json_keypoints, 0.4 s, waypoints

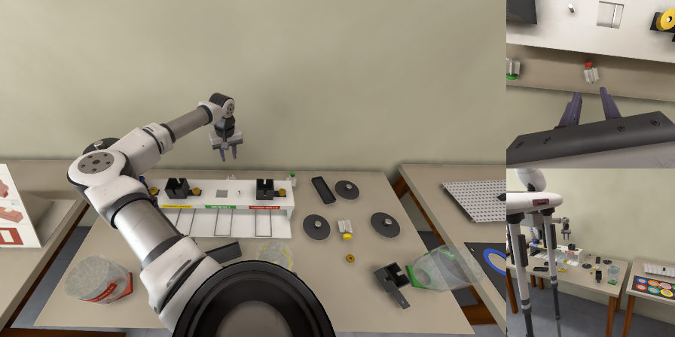R 786 102 194, 0 0 -100, -33 94 0, 34. Base. Head 1 49. Camera 248 1 734, 66 1 -75, 1 -100 0
{"arm": {"points": [785.6, 102.7, 314.4, 794.9, 76.9, 194.5, 777.1, 127.9, 194.4]}, "base": [0.0, 0.0, 0.000], "head": [0.009, 0.848]}

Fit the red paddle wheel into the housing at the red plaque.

{"arm": {"points": [785.8, 102.4, 305.2, 795.1, 76.6, 185.3, 777.3, 127.6, 185.1]}, "base": [0.3, -0.2, 0.000]}
